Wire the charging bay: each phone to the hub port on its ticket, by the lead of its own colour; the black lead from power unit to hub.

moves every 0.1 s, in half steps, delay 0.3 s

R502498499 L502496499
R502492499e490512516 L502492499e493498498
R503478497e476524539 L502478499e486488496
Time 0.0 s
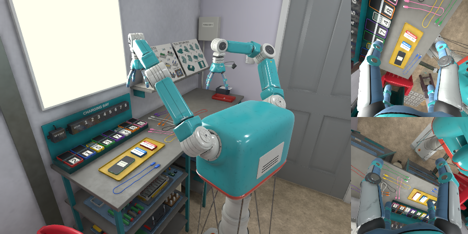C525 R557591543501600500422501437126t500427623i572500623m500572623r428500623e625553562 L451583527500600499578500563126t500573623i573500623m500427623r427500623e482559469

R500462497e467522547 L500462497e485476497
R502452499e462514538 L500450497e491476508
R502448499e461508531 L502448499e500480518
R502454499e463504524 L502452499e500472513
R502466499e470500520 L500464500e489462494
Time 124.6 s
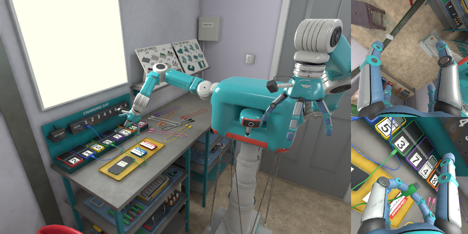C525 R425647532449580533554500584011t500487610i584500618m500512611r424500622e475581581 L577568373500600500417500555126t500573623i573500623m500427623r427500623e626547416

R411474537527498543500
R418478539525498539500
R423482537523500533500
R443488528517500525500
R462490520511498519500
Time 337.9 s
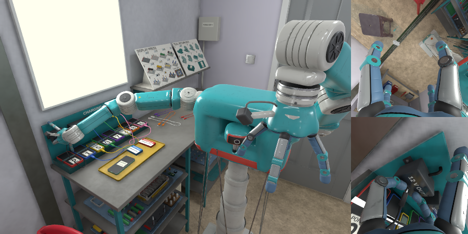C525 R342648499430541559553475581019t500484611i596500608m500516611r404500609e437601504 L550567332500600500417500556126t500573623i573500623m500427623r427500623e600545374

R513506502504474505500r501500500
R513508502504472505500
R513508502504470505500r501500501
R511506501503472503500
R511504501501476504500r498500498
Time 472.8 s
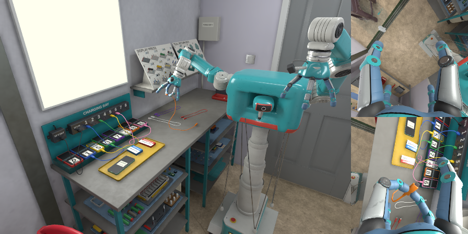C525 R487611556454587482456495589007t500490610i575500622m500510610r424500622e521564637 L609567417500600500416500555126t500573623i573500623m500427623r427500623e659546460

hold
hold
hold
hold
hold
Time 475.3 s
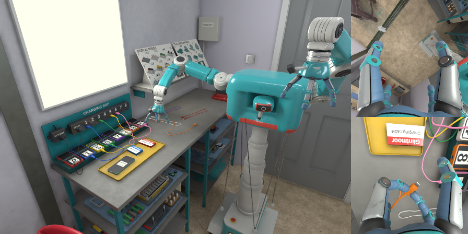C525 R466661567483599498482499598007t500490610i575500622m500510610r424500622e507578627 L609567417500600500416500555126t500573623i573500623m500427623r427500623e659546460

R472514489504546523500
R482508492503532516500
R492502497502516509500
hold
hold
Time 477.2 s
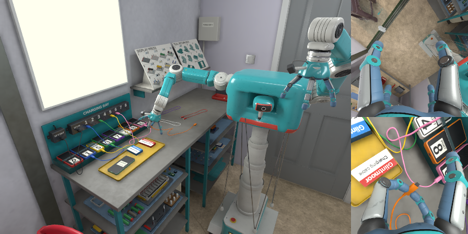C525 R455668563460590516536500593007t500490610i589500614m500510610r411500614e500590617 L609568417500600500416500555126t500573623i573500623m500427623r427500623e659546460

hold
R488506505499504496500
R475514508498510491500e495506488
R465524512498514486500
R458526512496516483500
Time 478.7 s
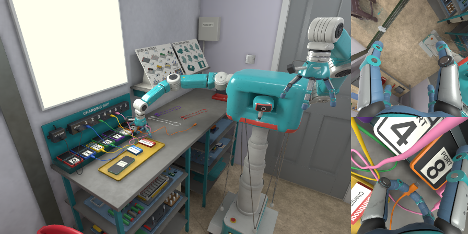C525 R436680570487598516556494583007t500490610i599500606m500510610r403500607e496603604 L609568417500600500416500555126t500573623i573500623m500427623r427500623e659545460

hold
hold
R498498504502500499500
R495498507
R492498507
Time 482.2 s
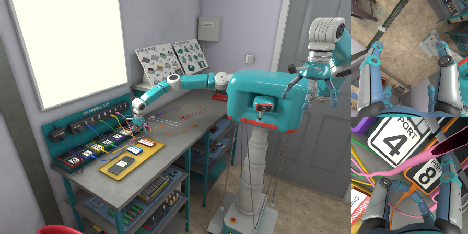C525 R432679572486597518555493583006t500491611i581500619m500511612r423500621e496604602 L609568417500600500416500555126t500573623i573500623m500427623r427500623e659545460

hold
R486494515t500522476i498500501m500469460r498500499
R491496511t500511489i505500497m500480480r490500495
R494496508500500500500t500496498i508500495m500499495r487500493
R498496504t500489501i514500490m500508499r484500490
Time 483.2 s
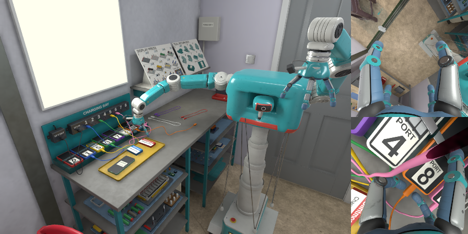C525 R432679572486597518555493583023t500481611i593500611m500517610r406500611e496604602 L609568417500600500416500555126t500573623i573500623m500427623r427500623e659545460

R552460484476518484500t500501500r497500497
R576464490480536486500r497500497
R597472496487554490500r497500497
R612476501492568497500
R617478507497574500500
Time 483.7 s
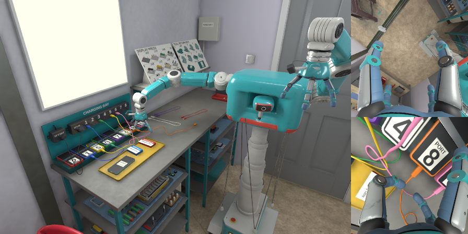C525 R441671568496600505564498577025t500481611i596500608m500519611r406500610e497598608 L609568417500600500416500555126t500573623i573500623m500427623r427500623e659545460

R621478509500576500500
R623478508499578498500
R618478509499578498500
R617480507502576499500
R614486507502574499500
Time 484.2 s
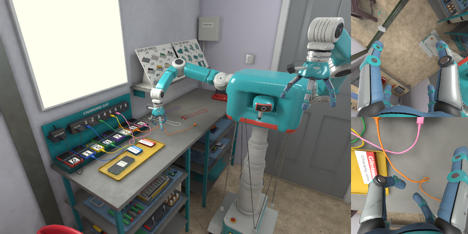C525 R473665569499600501598501522025t500481611i596500608m500519611r406500611e504582625 L609568417500600500416500555126t500573623i573500623m500427623r427500623e659545460

R604492508499568498500
R579500506499552498500
R554506504500536500500
R527504501500518500500
hold
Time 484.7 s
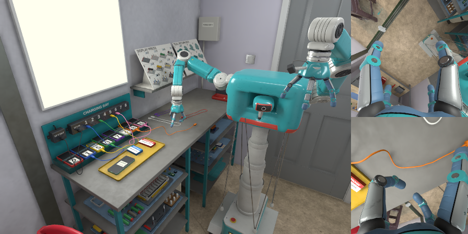C525 R503662571500600500590500457025t500481611i596500608m500519611r406500611e513570631 L609568417500600500416500555126t500573623i573500623m500427623r427500623e659545460

R501498502
hold
hold
R500498500 B493500500
B479500501
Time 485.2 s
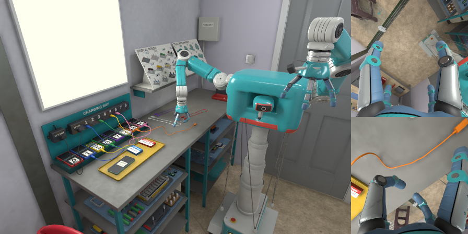C525 R508663571500600500584500446025t500481611i596500608m500519611r406500611e513569631 L609568417500600500416500555126t500573623i573500623m500427623r427500623e659545460

B465500502
B454500504
B447499505
B444499505
B446499504
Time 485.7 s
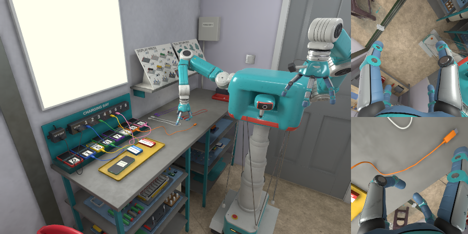C525 R514663581500600500584500446025t500481611i596500608m500519611r406500611e518569639 L615568427500600500416500555126t500573623i573500623m500427623r427500623e663545467

B452500503
B461500503
B475500502
hold
hold
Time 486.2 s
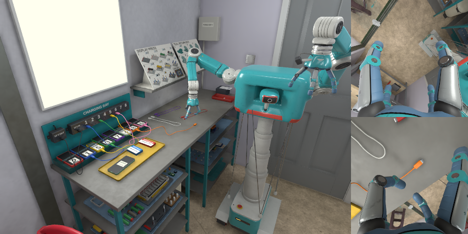C525 R529663604500600500585500447025t500481611i596500608m500519611r406500611e533569662 L632567451500600500416500554126t500573623i573500623m500427623r427500623e680545491

hold
hold
hold
hold
hold
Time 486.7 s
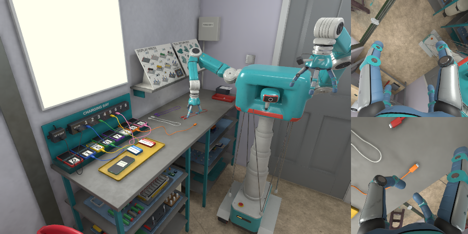C525 R531663606500600500585500448025t500481611i596500608m500519611r406500611e536569667 L634568453500600501416500554126t500573623i573500623m500427623r427500623e684545497

hold
hold
R503500503 B500500500
R502510506
R502524509
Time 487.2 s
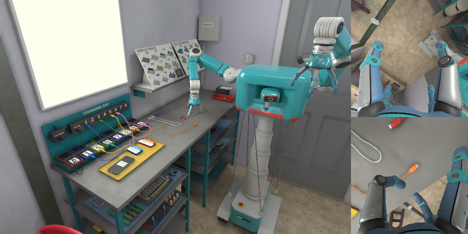C525 R531663606500600500585500448025t500481611i596500608m500519611r406500611e536569666 L634568453500600500416500554126t500573623i573500623m500427623r427500623e684545497

R503536513
R505542515500502500500
R503536513
R503530510
R502516506
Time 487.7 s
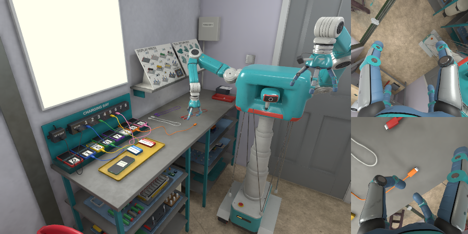C525 R532669608500600500585500448025t500481611i596500608m500519611r406500611e535571666 L634568454500600500416500554126t500573623i573500623m500427623r427500623e684545497

hold
hold
hold
hold
R504516499500510500500t500498500m500502500
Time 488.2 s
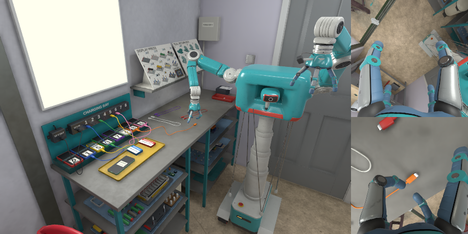C525 R532675610500600500585500447025t500481611i596500608m500519611r406500611e533574665 L634567454500600500416500554126t500573623i573500623m500427623r427500623e684545497

R507536496500520500500
R507546496500522500500
R506548498498520501500
R504540499498514501500
R503528500
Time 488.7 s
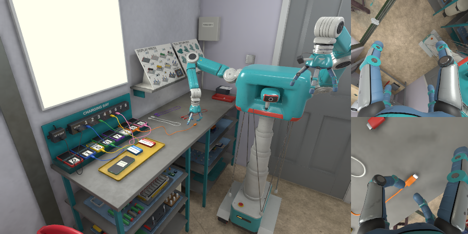C525 R533680609500600500579500439028t500479611i596500608m500521611r406500611e531578664 L634567454500600500416500554126t500573623i573500623m500427623r427500623e684545497

R501516502
R501510502
hold
hold
Rm500500501
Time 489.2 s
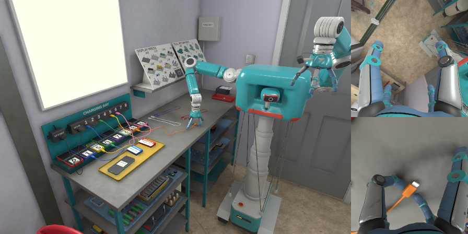C525 R534689609500600500574500433028t500479611i596500608m500521611r406500611e528586662 L634567454500600500416500554126t500573623i573500623m500427623r427500623e684545497

Rt500500501
Rt500504501m500497501r498500498
R501496502m500496501
R501494502t500504501m500496501
R500494500t500504500m500495500
R500494500t500504500m500495500
Rt500504500m500495500
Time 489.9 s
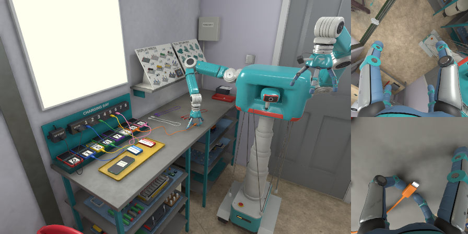C525 R534689609500600500574500433023t500482611i596500608m500519611r406500611e528586662 L635568454500600500416500554126t500573623i573500623m500427623r427500623e684545497

Rt500504500m500495500
Rt500500499m500499499
Rt500502498i499500501m500496497r498500498
Rt500505496i496500504m500492494r501500500
Rt500507495i495500504m500489493r503500503
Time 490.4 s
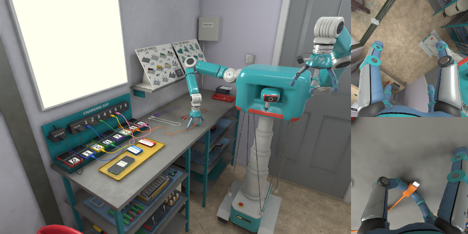C525 R534688609500600500574500433013t500487612i596500608m500513612r407500611e528586662 L634567454500600500416500554126t500573623i573500623m500427623r427500623e684545497

Ri495500504r505500503
Rt500506496i495500504r504500503
Ri495500504r505500503
Ri494500504r506500504
hold
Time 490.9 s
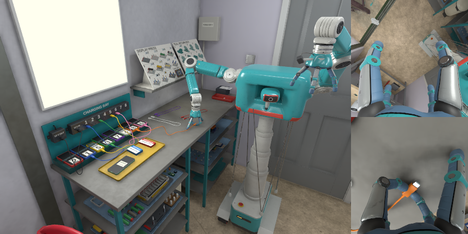C525 R534688609500600500574500433011t500488611i592500612m500512611r410500614e528586662 L634567454500600500416500554126t500573623i573500623m500427623r427500623e684545497

Ri494500504r506500504
hold
hold
Ri494500504
hold
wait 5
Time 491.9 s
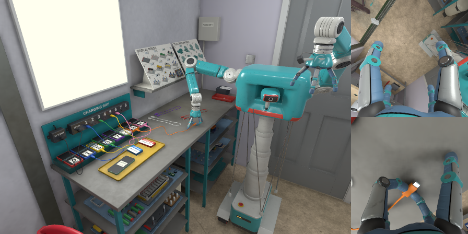C525 R534688609500600500574500433011t500488611i586500616m500512611r414500617e528586662 L635567454500600500416500554126t500573623i573500623m500427623r427500623e684545497

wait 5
R500498500
hold
hold
hold
R501498502
hold
hold
hold
hold
Ri499500501m500491494r501500500
Rt500501498i502500499m500497497r496500497
Rt500496500i508500494m500503499r494500496
Rt500495500i508500493m500506500r491500493
Rt500495501m500506501r491500493
Ri505500496r493500494
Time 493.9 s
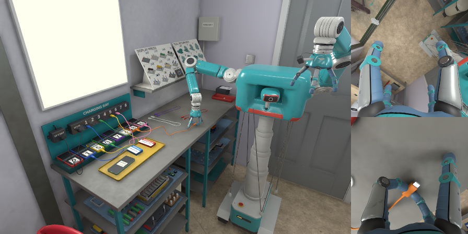C525 R534687609500600500574500433011t500488611i585500617m500512611r416500618e528585662 L634568454500600500416500554126t500573623i573500623m500427623r427500623e684545497

Ri504500497
Ri504500497
Ri503500497
R500500503t500501500i503500497
Ri503500497
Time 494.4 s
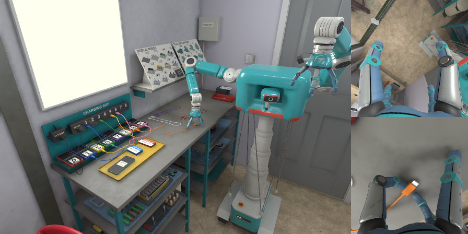C525 R534688609500600500574500433023t500482611i592500613m500518611r405500609e528586662 L634567454500600500416500554126t500573623i573500623m500427623r427500623e684545497

hold
Ri503500497
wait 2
Rt500505500i504500496m500495500
hold
Rt500505500m500495500
Rt500505500m500495500
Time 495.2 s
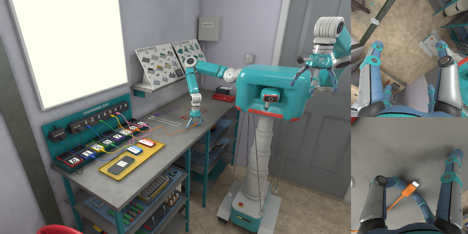C525 R534688609500600500574500433022t500482611i592500612m500518611r404500608e528586662 L634567454500600500416500554126t500573623i573500623m500427623r427500623e684545497

Rt500505500m500495500
Rt500501499m500498499
Rt500503496i503500498m500494495r502500502
Rt500505495i499500500m500491493r505500504
Rt500506495i497500503m500490493r505500504
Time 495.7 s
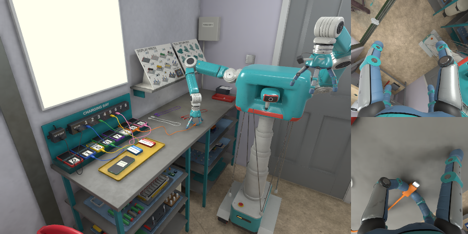C525 R534688609500600500574500433011t500489612i592500612m500513612r404500608e528586662 L634567454500600500416500554126t500573623i573500623m500427623r427500623e684545497

Rt500507495i495500504m500489493r505500504
Ri495500504r505500504
Ri494500504r505500504
Ri495500503r506500504
Ri495500503
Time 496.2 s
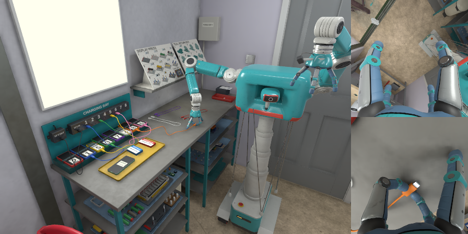C525 R534688609500600500574500433011t500488611i591500613m500513611r409500612e528586662 L634567454500600500416500554126t500573623i573500623m500427623r427500623e684545497

Ri494500504r506500504
R501494502
R501486502
R498476501500496500500r506500503
R497464503500488500500r505500503
R492456507502474499500r505500503
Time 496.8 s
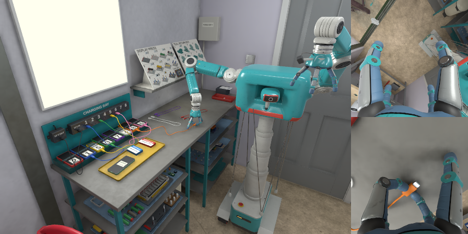C525 R534687609500600500574500433011t500488611i585500617m500513611r414500616e528585663 L634568454500600500416500554126t500573623i573500623m500427623r427500623e684545497

R485454510502458499500r505500502
R480458514502444499500
R475460517504434499500
R473460518504428499500
R473460518503426497500
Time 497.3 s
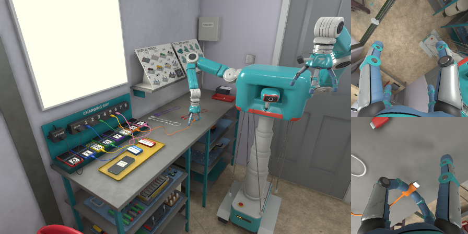C525 R532678610500600501586500449011t500488611i581500620m500513611r421500621e531577664 L634567454500600500416500554126t500573623i573500623m500427623r427500623e684545497

R474462519503426500500
R474462519503424500500
R476462518503426500500
R476464515504430502500
R480470514503442503500
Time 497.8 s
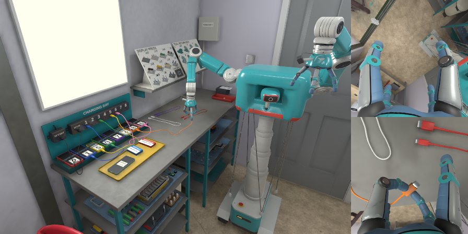C525 R524668615499600504599500513011t500488611i581500620m500513611r424500621e537568667 L634568454500600500416500554126t500573623i573500623m500427623r427500623e684545497

R486478512501456502500
R491484508500472500500
R495492504500488500500
hold
hold
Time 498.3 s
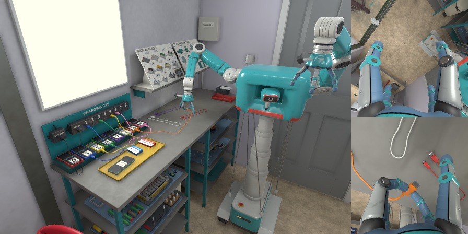C525 R518660619495600505576500565011t500488611i581500620m500513611r424500621e542561669 L634568454500600500416500554126t500573623i573500623m500427623r427500623e684545497

hold
B503500500
B513500500
B527500500
B540500499
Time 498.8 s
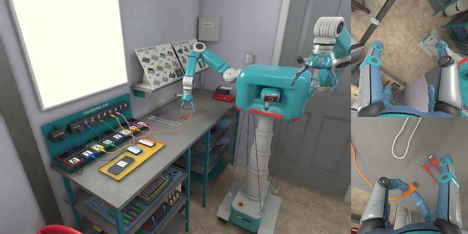C525 R518659619495600505572500569011t500488611i581500620m500513611r424500621e543561669 L634567454500600500416500554126t500573623i573500623m500427623r427500623e684545497

B550500499
B555500499
B555500498
B551500498
B542500498
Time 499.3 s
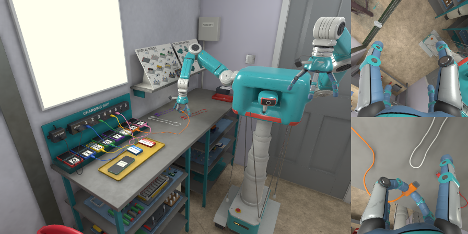C525 R507659602495600505572500569011t500488611i581500620m500513611r424500621e534561654 L624568436500600500416500554126t500573623i573500623m500427623r427500623e675545482

B528500498
B513500499
hold
hold
hold
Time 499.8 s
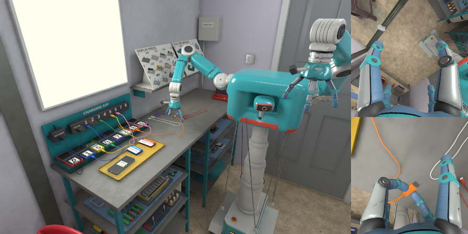C525 R495659584495600506572499569011t500488611i581500620m500513611r424500621e521561635 L611568418500600501416500554126t500573623i573500623m500427623r427500623e661545462

hold
hold
hold
hold
hold
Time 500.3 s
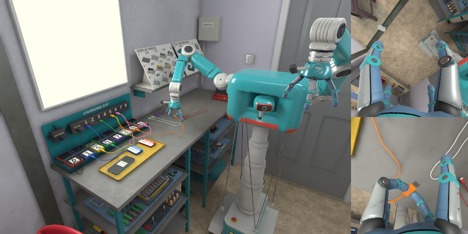C525 R495659584495600505572500569011t500488611i581500620m500513611r424500621e521561634 L611568418500600500416500554126t500573623i573500623m500427623r427500623e661545461

hold
R480492496505498506500 B500500500
R458486488512494511500
R431482481518492518500
R407476475524488524500
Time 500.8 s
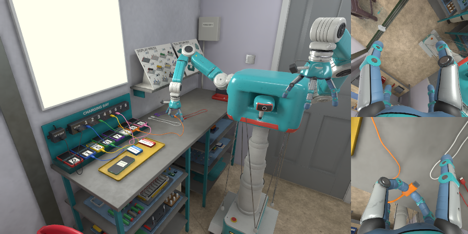C525 R495659585495600506572500569011t500488611i581500620m500513611r424500621e521561634 L611568418500600500416500554126t500573623i573500623m500427623r427500623e661545461

R395468476530486532500
R389460485534486539500
R388454499538488547500
R389450511540488553500
R392450522541488554500
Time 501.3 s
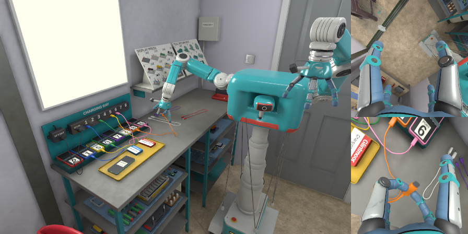C525 R471653579471592525565500576011t500488611i581500620m500513611r424500621e511573629 L611568418500600500416500554126t500573623i573500623m500427623r427500623e661545461

R397456528539490551500
R402464534533492548500
R406472538529492543500
R415480539525494539500
R423482537523496536500
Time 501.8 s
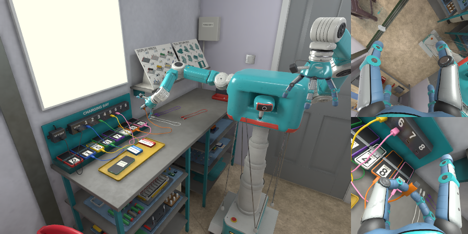C525 R440640584431555548557500582011t500488611i581500620m500513611r424500621e503587622 L611568418500600500416500554126t500573623i573500623m500427623r427500623e661545461

R441486530518498527500
R462490520513498518500
R482492510
R495496504
hold
